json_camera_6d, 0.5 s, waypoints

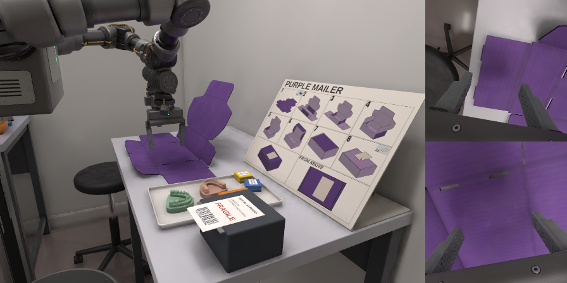R -155 9 921, 1 95 30, -92 13 -37, 96. L -240 -82 1180, 3 97 25, 40 21 -89, 66. Base. Camera 330, 0 -96 -29
{"right": {"position": [-0.155, 0.009, 0.921], "rotation": [0.394, 0.273, -0.878, -0.919, 0.127, -0.373], "gripper": 0.096}, "left": {"position": [-0.240, -0.082, 1.180], "rotation": [0.917, -0.127, 0.379, 0.399, 0.215, -0.892], "gripper": 0.066}, "base": [0.000, 0.000, 0.000]}

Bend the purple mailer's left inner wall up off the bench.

{"right": {"position": [-0.137, 0.040, 0.937], "rotation": [0.394, 0.273, -0.878, -0.919, 0.112, -0.378], "gripper": 0.096}, "left": {"position": [-0.240, -0.053, 1.191], "rotation": [0.916, -0.115, 0.384, 0.400, 0.196, -0.895], "gripper": 0.066}, "base": [0.000, 0.000, 0.000]}
